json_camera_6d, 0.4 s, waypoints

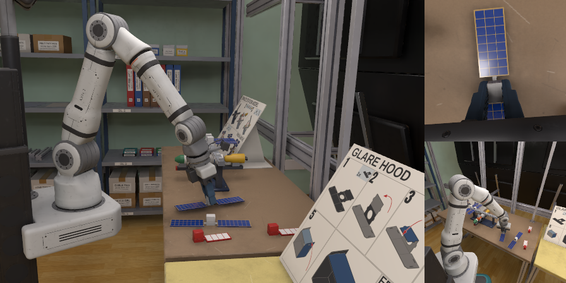R -5 173 1115, 25 91 32, 41 19 -89, 17. Base. Camera 429, 2 -98 -21
{"arm": {"position": [-0.005, 0.173, 1.115], "rotation": [0.875, -0.356, 0.327, 0.412, 0.193, -0.891], "gripper": 0.017}, "base": [0.000, 0.000, 0.000]}

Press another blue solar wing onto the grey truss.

{"arm": {"position": [-0.001, 0.066, 1.108], "rotation": [0.885, -0.352, 0.305, 0.387, 0.192, -0.902], "gripper": 0.002}, "base": [0.000, 0.000, 0.000]}
